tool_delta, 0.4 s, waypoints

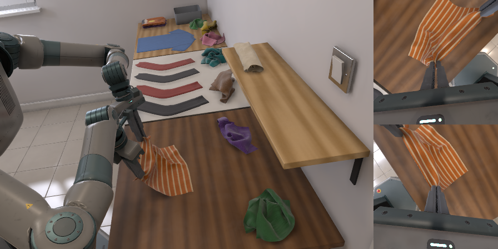R -228 661 717, 15 96 23, 82 1 -57, 2. L -246 661 913, 18 98 -12, -57 0 -82, 7. Base. Camera 1528, -6 56 82, 99 11 0

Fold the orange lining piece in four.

R531512429500500500503 L529489425498503510499 B500500500
